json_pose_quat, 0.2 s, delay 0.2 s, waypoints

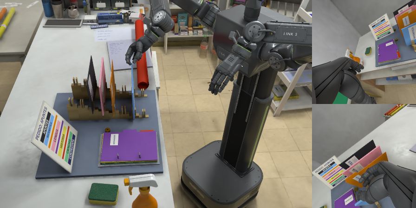R 593 -121 271, 71 53 -46, 30 -82 -48, 15, tips 12 25 104, 20 53 105, 5 53 105, -8 34 55, -18 33 50. L 443 222 306, 0 0 -100, -100 0 0, 81, tips 13 10 103, 18 -89 104, 3 -90 105, -11 -90 102, -24 -88 86. Base. Camera 1166 801 990, -45 -60 -66, -80 59 1
{"right": {"position": [0.593, -0.121, 0.271], "rotation": [0.296, -0.855, -0.028, -0.426], "gripper": 0.015, "thumb": [0.012, 0.025, 0.104], "index": [0.020, 0.053, 0.105], "middle": [0.005, 0.053, 0.105], "ring": [-0.008, 0.034, 0.055], "little": [-0.018, 0.033, 0.050]}, "left": {"position": [0.443, 0.222, 0.306], "rotation": [0.001, 0.707, -0.707, 0.000], "gripper": 0.081, "thumb": [0.013, 0.010, 0.103], "index": [0.018, -0.089, 0.104], "middle": [0.003, -0.090, 0.105], "ring": [-0.011, -0.090, 0.102], "little": [-0.024, -0.088, 0.086]}, "base": [0.000, 0.000, 0.000]}

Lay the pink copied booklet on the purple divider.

{"right": {"position": [0.615, -0.217, 0.277], "rotation": [0.243, -0.855, -0.201, -0.412], "gripper": 0.016, "middle": [0.005, 0.054, 0.106], "little": [-0.017, 0.033, 0.048]}, "left": {"rotation": [0.000, 0.707, -0.707, 0.000]}}
